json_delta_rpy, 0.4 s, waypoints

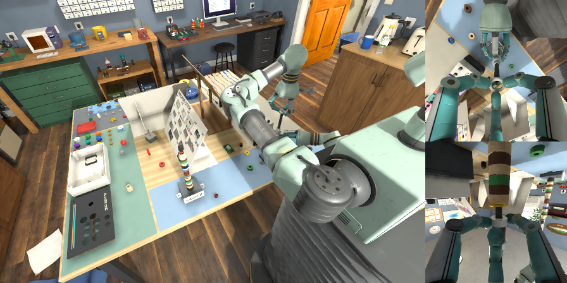R 462 -54 165, 69 70 -18, -55 68 49, 26, tips 0 -17 139, 20 16 151, 18 -11 95. L 461 -50 321, 0 0 -100, -97 25 0, 23, tips 0 21 132, 15 -10 133, -17 -10 132. Base. Camera -75 504 857, 66 -27 -70, -42 -91 -5

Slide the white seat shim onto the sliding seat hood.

{"right": {"position": {"x": -2.2, "y": 3.1, "z": 30.2}, "rotation": {"roll": 0.5, "pitch": 0.2, "yaw": 0.4}, "grip": 0.08, "thumb": {"thumb_x": 0.0, "thumb_y": 14.9, "thumb_z": -9.0}, "index": {"index_x": -12.2, "index_y": -12.7, "index_z": -5.3}, "middle": {"middle_x": -0.1, "middle_y": 0.0, "middle_z": 0.0}}, "left": {"position": {"x": -0.2, "y": 0.6, "z": -32.8}, "rotation": {"roll": 0.0, "pitch": 0.1, "yaw": 0.0}, "grip": 0.06, "thumb": {"thumb_x": 0.0, "thumb_y": -4.6, "thumb_z": -1.9}, "index": {"index_x": -6.0, "index_y": 5.0, "index_z": -4.0}, "middle": {"middle_x": 6.3, "middle_y": 4.0, "middle_z": -4.0}}, "base": {"forward": -0.1, "left": 0.0, "turn_left": 0.0}}
